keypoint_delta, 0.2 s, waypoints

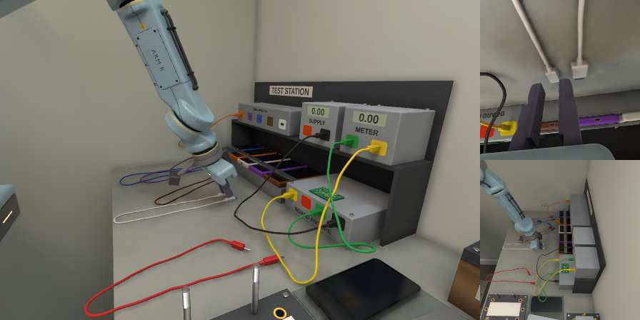R -34 243 568, 36 91 20, -50 0 87, 17. Base. Camera 275, 1 28 96, 100 -2 0

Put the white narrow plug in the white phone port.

R505511503500500500500500500 B500500500
